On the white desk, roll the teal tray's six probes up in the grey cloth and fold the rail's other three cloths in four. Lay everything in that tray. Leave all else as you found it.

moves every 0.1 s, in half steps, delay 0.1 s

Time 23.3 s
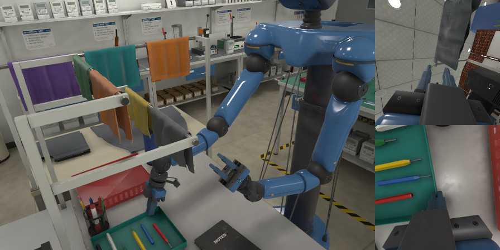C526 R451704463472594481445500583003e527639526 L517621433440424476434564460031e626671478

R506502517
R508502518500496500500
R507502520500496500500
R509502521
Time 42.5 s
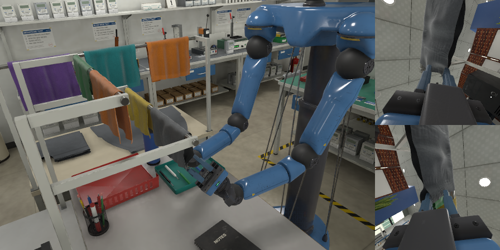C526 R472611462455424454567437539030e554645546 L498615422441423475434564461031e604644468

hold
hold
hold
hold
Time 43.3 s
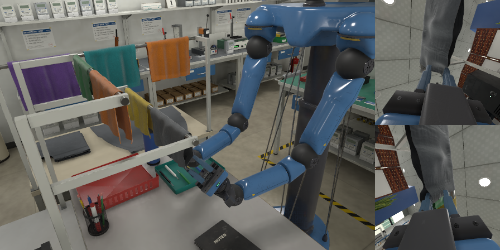C526 R472611462455424454567437539030e554645546 L498616422441423475434564461031e604644468

L503520502
L502520501
L502518501
L503518502502498501500
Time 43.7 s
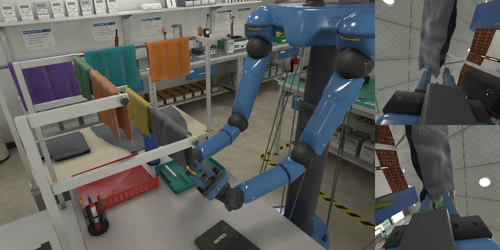C526 R472611462455424454567437539030e554645546 L498620422441423475434564461031e604644468

L503518502
L502512501500500500500
hold
hold
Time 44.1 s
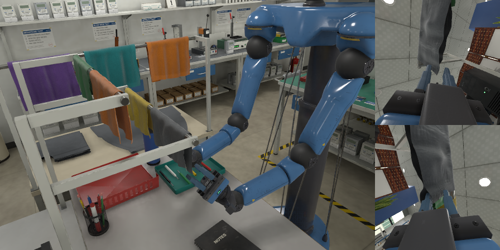C526 R472611462455424454567437539030e554645546 L499624423441423474434564460031e603643468

L500498500
hold
hold
hold
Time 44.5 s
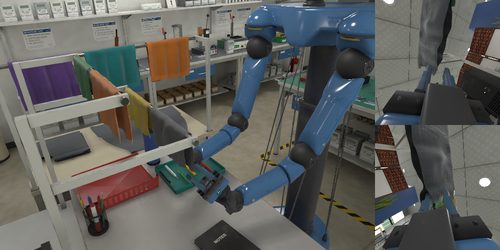C526 R472611462455424454567437539030e554645546 L499623423441423474434564460031e603643467

hold
hold
hold
hold
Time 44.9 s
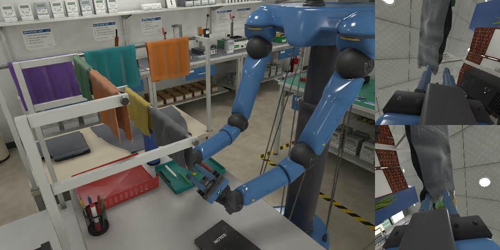C526 R472611462455424454567437539030e554645546 L499623423441423474434564460031e603643467

L497498498
L493496496
L493492496
L497492498501500498500
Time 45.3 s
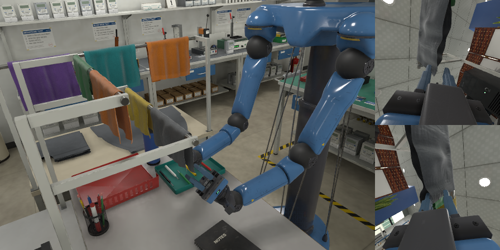C526 R472611462455424454567437539030e554645546 L498623422441423475434564460031e602643467

L498490499
L500488500
L500484500
L500484500
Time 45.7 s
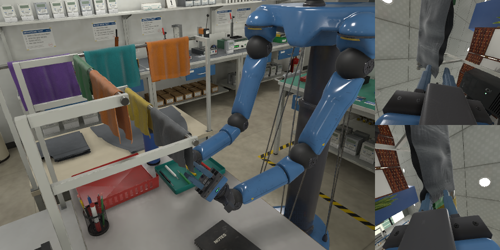C526 R472611462455424454567437539030e554645546 L497621422441424474434564461031e602643467

L500484500
L500486500
L502484501
L502484501
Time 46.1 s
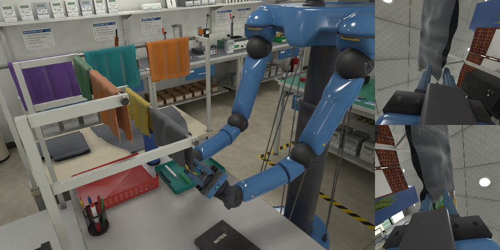C526 R472611462455424454567437539030e554645546 L497617422441424474434564461031e603643468

L502486501
L503488502
L502492501
hold
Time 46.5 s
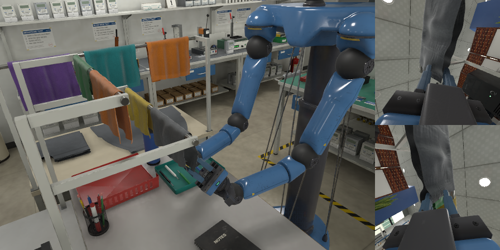C526 R472611462455424454567437539030e554645546 L498614422441424474434564461031e604644468

L500498500500500500497
hold
L502500501500500500509
hold
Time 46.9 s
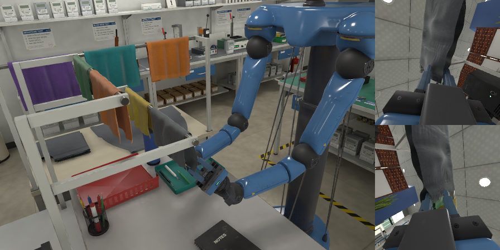C526 R472611462455424454567437539030e554645546 L497614422441424474434564461031e605644468

hold
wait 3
R500498500500500500493 L500498500500500500492
hold
hold
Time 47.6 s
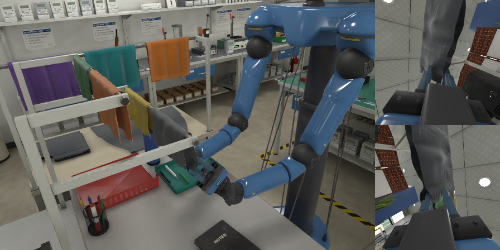C526 R472611462455424453567437539030e554645546 L498614422441424474434564461030e605644468

L500500500
hold
hold
R500500500498500499492 L500500500499500502493
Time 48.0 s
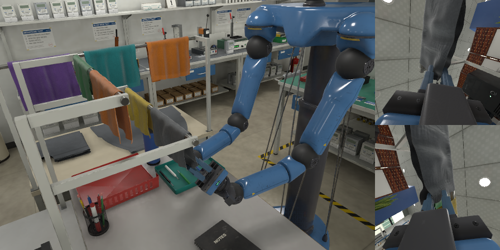C526 R472611462455424454567437539023e554645546 L497614422441424474434564461022e605644468

hold
R500500500500500500500
hold
hold
R502498501500500500494 L502498501501500498494
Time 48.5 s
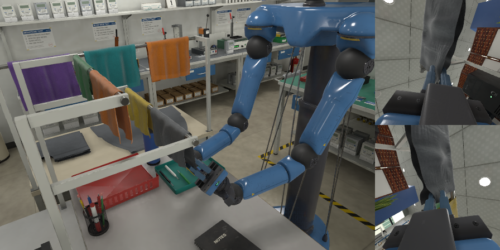C526 R472611462455424454567437540015e554645546 L497614422441423474434564460015e604644468

hold
L502500501500500500497
R500500500
L500498500500500500503
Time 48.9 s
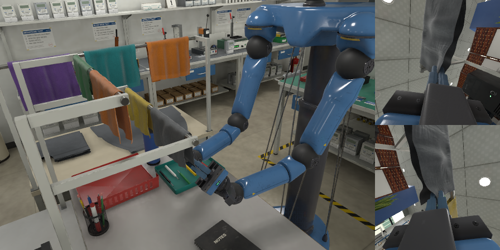C526 R472611462455424454567437540008e554645546 L498614422441424474434564461006e605644468

hold
L500500500
R500500500500500500495
L500498500499500502495
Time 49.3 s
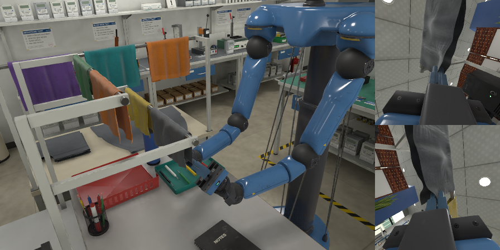C526 R472611462455424454567437540008e554645546 L498614422441424474434564461007e605644468

hold
hold
hold
R502498501
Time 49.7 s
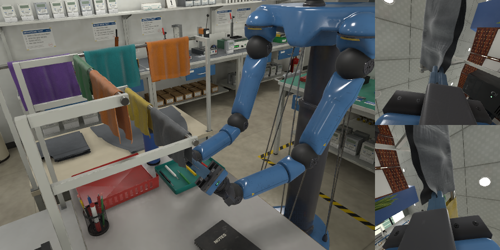C526 R472611462455424454567437540002e554645546 L497614422441423474434564460002e604644468

hold
hold
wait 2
R510496506505498496500 L509496505501500494500
R521494512508498493500 L517492510503502490500
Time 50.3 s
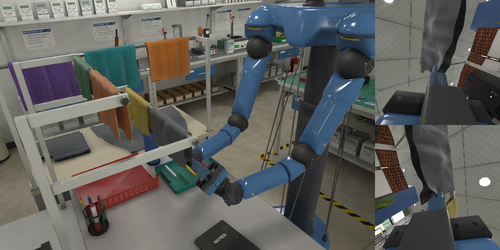C526 R472611462455424454567437540002e554645546 L497614422441423474434564461002e604644468

R526494515509498491500 L524488514503502490500
R526492515508498490500 L524488515506502490500
R524494515508498490500 L522492514507500488500
R522496514508498490500 L520494513505500487500
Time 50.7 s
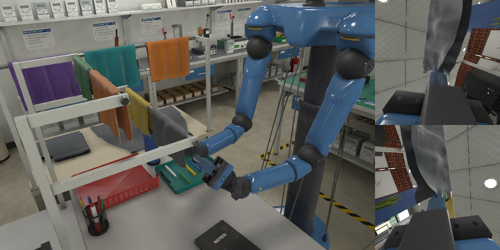C526 R477609465451430448562430537002e561649553 L502612424435429473439570463002e613648472

R523498513509498489500 L521494512504502489500
R524498514509498489500 L521494512506502490500
R524498515510496490500 L522496514507502488500
R524498515510496490500 L522498514508502486500
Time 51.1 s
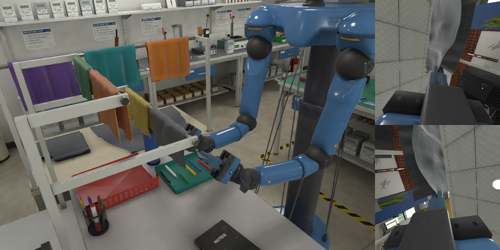C526 R482609468446438443555423533002e568651560 L506611427429437471445577467002e622651476

R522500514509498489500 L522500514505502487500
R522502514509498489500 L522500514505502487500
R522504514509496489500 L523502513508500486500
R524502515510496487500 L522502514508500486500
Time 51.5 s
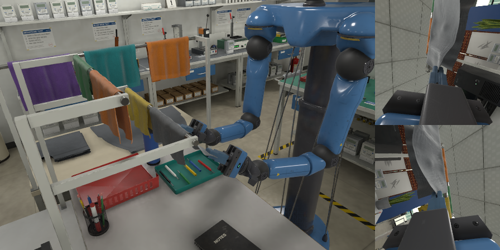C526 R487609471443447438547417528002e574652566 L511611430422446469453584472002e630652479

R523504517510498487500 L523504517508502486500
R523506517510498487500 L523502517508502486500
R523506517510496485500 L523504517509502484500
R523506517510496485500 L523504517509502484500
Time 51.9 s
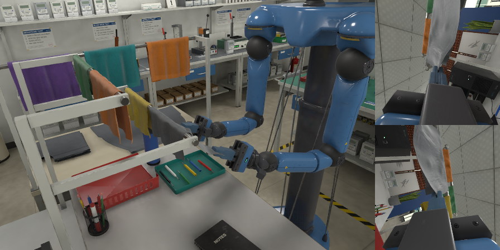C526 R491610475439457433538410522002e579653572 L516612434416457466463590477002e638653482

R523506517510498485500 L523504517508502486500
R521508516510498485500 L521504516508502486500
R521508516510496485500 L520504518509504484500
R521508516509496484500 L520504518509502484500
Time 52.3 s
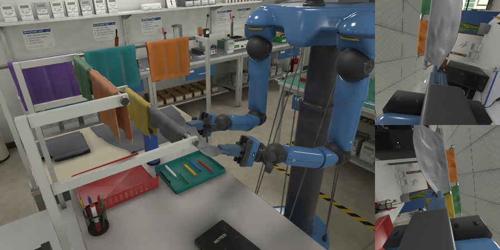C526 R496612479436470429527405516002e584653578 L521613437411469466473595484002e645653485

R519508515508498486500 L519504515508502486500
R517506514510500487500 L519504515508502486500
R516508516510500487500 L517504514508502486500
R516508516507498488500 L516504513508502486500
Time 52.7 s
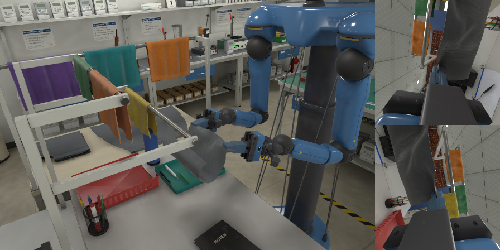C526 R501614482435482426516402509002e588652582 L525614441408481466484598490002e650652487

R515508515507498488500 L515506515507504488500
R515508515510500487500 L515508515507504488500
R515510515510500487500 L515508515507502488500
R515510515507500488500 L515508515507502488500
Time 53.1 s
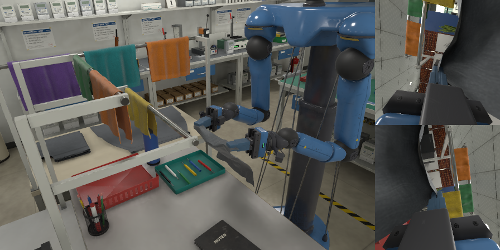C526 R504616485434493425507400503002e591651585 L529615444406492467493600496002e653652488

R513510514507500488500 L513510514507502488500
R513512514507500488500 L513512514507502488500
R511512513507500488500 L512512516507502488500
R511512513509500489500 L510514515507502488500
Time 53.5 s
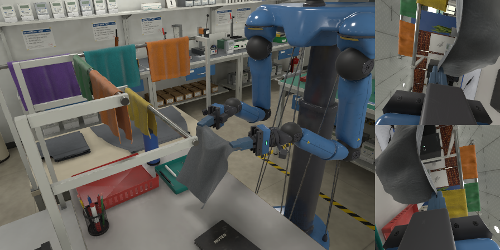C526 R507618489434503425497400498002e593651588 L532618447405503468502600501002e655651488

R510512515508500490500 L510514515506502490500
R510512515506500490500 L509514512508502490500
R508512514506502490500 L509514512508504490500
R508512511506502490500 L507514513506504490500
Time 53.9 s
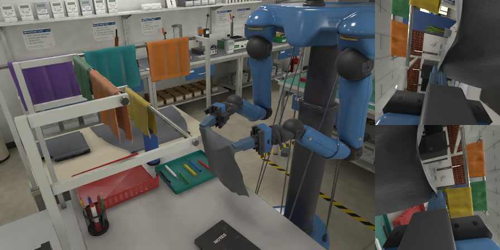C526 R509621492435512425489401493002e594650589 L534621450405512470511599506002e657651489

R505508507 L505508507
hold
R500500500501500498500 L500500500
hold
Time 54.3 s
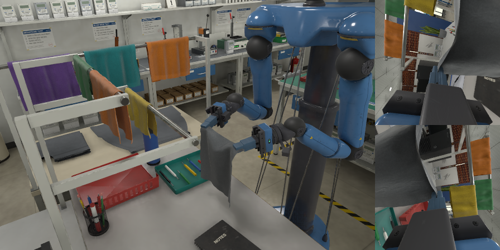C526 R510623494435517426485402490002e595650590 L535623452405517472515598508002e658651489

hold
hold
hold
hold
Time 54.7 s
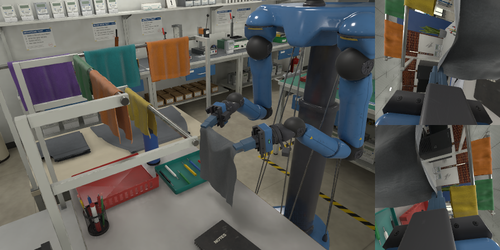C526 R510623493435518426484402490002e595650590 L535623452405517472515598508002e658651489

hold
hold
hold
hold
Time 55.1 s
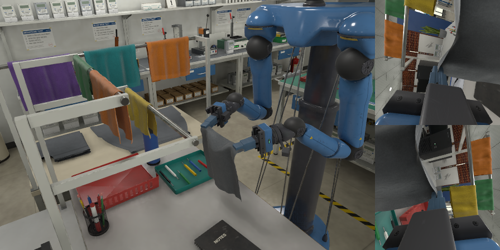C526 R510623493435518426484402490002e595650590 L535623452405517472515598508002e658651489

hold
hold
hold
hold
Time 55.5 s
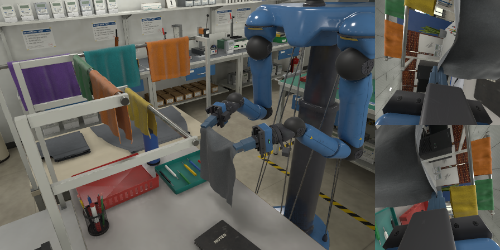C526 R510623493435518426484402490002e595650590 L535623452405517472515598508002e658651489

hold
hold
hold
hold
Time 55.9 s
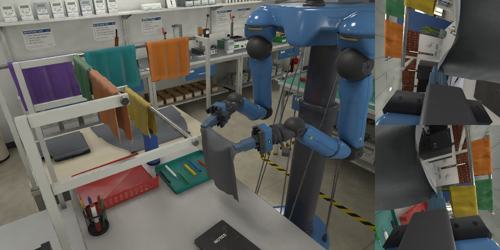C526 R510623493435518426484402490002e595650590 L535623452405517472515598508002e658651489

hold
hold
hold
hold
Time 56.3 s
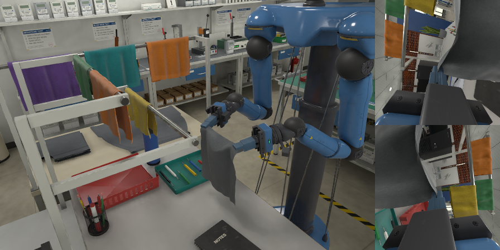C526 R510623493435518426484402490002e595650590 L535623452405517472515598508002e658651489

hold
hold
hold
hold
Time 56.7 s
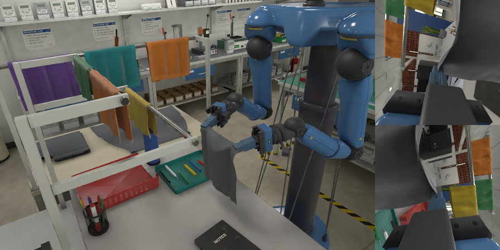C526 R510623493435518426484402490002e595650590 L535623452405517472515598508002e658651489

hold
hold
hold
hold
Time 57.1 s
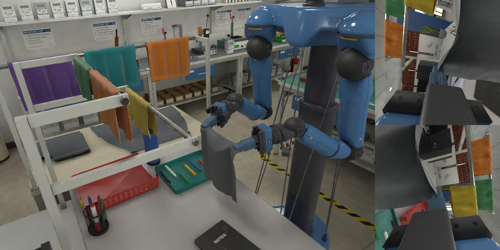C526 R510623493435518426484402490002e595650590 L535623452405517472515598508002e658651489

hold
hold
hold
hold
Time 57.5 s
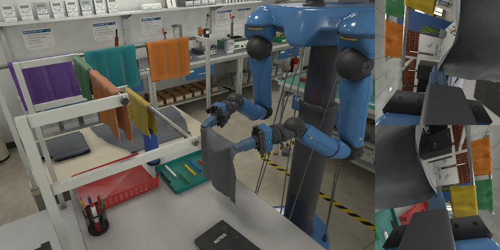C526 R510623493435518426484402490002e595650590 L535623452405517472515598508002e658651489

hold
hold
hold
hold
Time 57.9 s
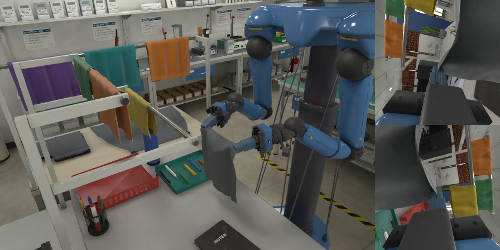C526 R510623493435518426484402490002e595650590 L535623452405517472515598508002e658651489

hold
hold
hold
R498500499 L497500501501498498500
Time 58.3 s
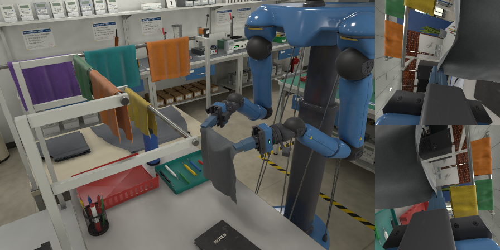C526 R510623493435518426484402490002e595650590 L535623452405517472515598508002e658651489

R483504497502502497500 L483504497503498495500
R467508493507506492500 L467508493505498491500
R459510491510506490500 L459510491507496488500
R458510493510506490500 L458510493508496486500
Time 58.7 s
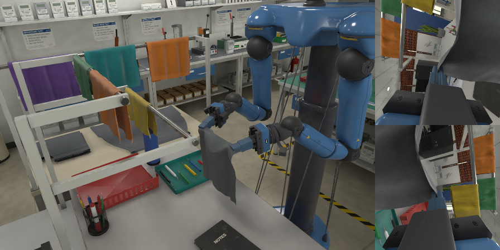C526 R507623493434521428481402488002e592651586 L532623451406521471518598510002e653652487

R463512493509506489500 L463512493505496487500
R464510494509508489500 L466510495505496487500
R466510495509508489500 L467510493507496488500
R467510493510506490500 L468510491507496488500
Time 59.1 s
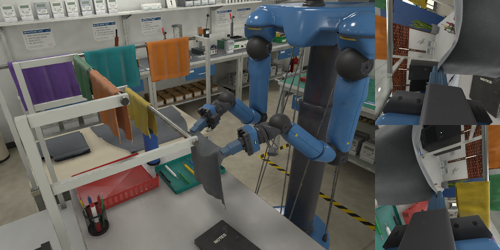C526 R498626491433532433473405483002e584653577 L523626450410531470528595516002e640653483

R468512491510506490500 L466512491505496487500
R468512491509506489500 L466512491505496487500
R468512491508506490500 L470510492507498488500
R471510491508506490500 L473510492506498490500
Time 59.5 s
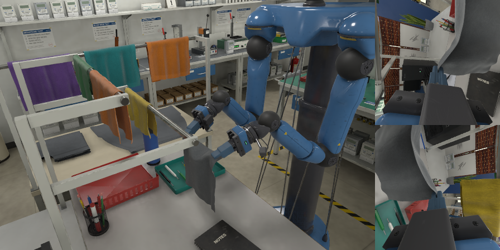C526 R491629489433541438464409478002e577653569 L516629448414541468536591521002e629652481

R471512491508504490500 L472510489505498491500
R470512488507502492500 L470510488505498491500
R471510486506502494500 L468512487502498492500
R468510487505502496500 L468512487502498492500
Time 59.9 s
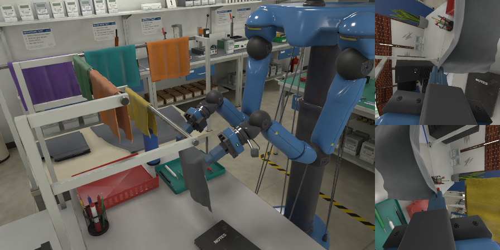C526 R484631487434549443458413474002e569652563 L509631445418548469542587525002e620650478

R468512487506502494500 L469512485504498493500
R468512487504502493500 L469510485504498493500
R471512486504500493500 L471512486504500493500
R475512488506500494500 L475512488503500495500
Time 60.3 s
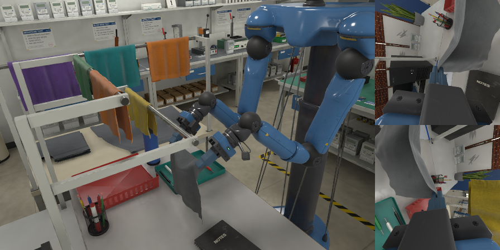C526 R477634484436554446453416472002e563650558 L502634442422554469547584527002e612648476

R478512490506502494500 L478512490503498495500
R482512492503502495500 L482512492502498492500
R489514496503502495500 L487512495502498492500
R494514499506502494500 L495516497504498493500
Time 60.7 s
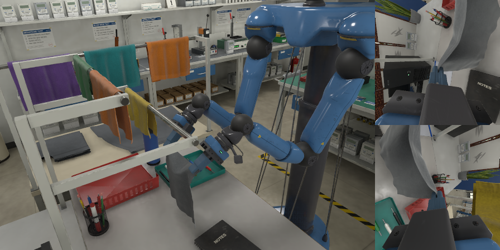C526 R472637481438559448449419469002e558648554 L497637440425558470550581530002e606646475

R498514499 L500516500
R502516501502500497500 L502516501502500497500
R505518503 L505516503
R507518504501500498500 L507516504501500498500
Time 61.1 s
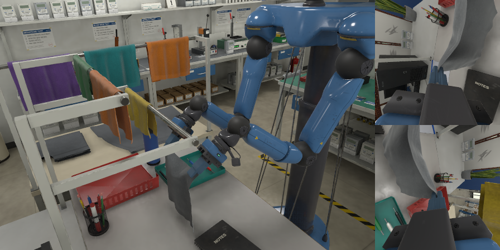C526 R471640481440562450447422468002e558648554 L496641440427562470553578532002e605645474

R509520505 L509518505
R510520506501500498500 L510520506501500498500
R510520506 L510522506
R512522507501500498500 L510522506502500497500
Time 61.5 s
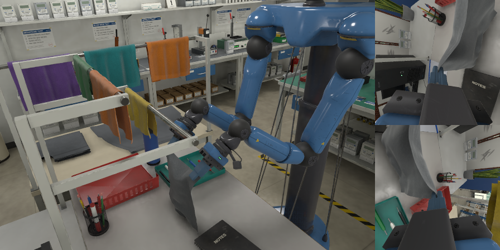C526 R473645482440563450446423467002e560649556 L498645440428563471554578532002e608646475

R511524509502500497500 L511524509
R513522510 L513524510
R516524509501500498500 L516524509501500498500
R517526510501500498500 L517524510
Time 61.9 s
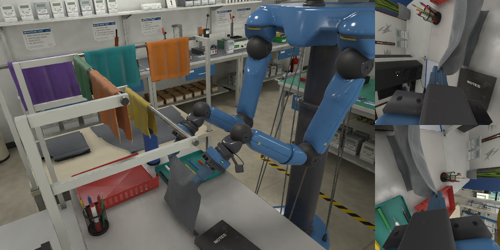C526 R475650484441565451444424466002e563650558 L500650442429564471555577533002e612648476

R521528512 L521528512502500497500
R523528513501500498500 L521528512
R524528515502500497500 L522530514
R524528515 L524530515501500498500
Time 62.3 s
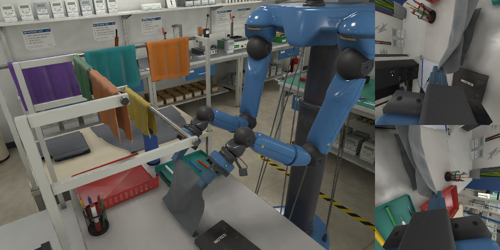C526 R480656486442566452443425466002e568651563 L504656444430566472557575534002e617650478

R526530515501500498500 L528530516
R528530516501500498500 L528530516502500497500
R527530517501500498500 L527530517
R527532517501500498500 L527532517
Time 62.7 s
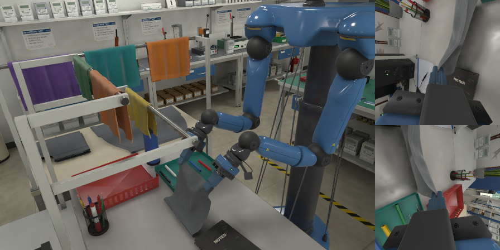C526 R485663490443567452442426465002e574652568 L510663448431567472558574534002e624651480

R529532518502500497500 L530532516501500498500
R530530516 L530532516
R530530516501500498500 L529532518502502497500
R529532518501500498500 L529530518
